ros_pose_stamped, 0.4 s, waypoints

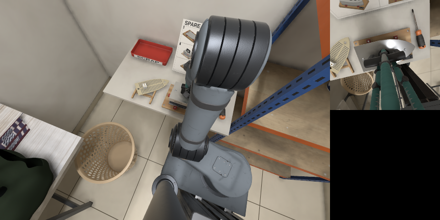R 395 191 152, 20 0 -98, 49 -87 10, 39. Base. Camera -5 190 759, 37 14 -92, 36 -93 0
pose: {position: {x: 0.3946, y: 0.1906, z: 0.1519}, orientation: {x: 0.961, y: 0.258, z: 0.097, w: 0.025}}
gripper: {position: 0.0392}
base: {forward: 0.0000, left: 0.0000, turn_left: 0.000}

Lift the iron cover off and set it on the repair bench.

pose: {position: {x: 0.3950, y: 0.2126, z: 0.1851}, orientation: {x: 0.952, y: 0.289, z: 0.097, w: 0.022}}
gripper: {position: 0.0283}
base: {forward: 0.0001, left: -0.0001, turn_left: 0.000}
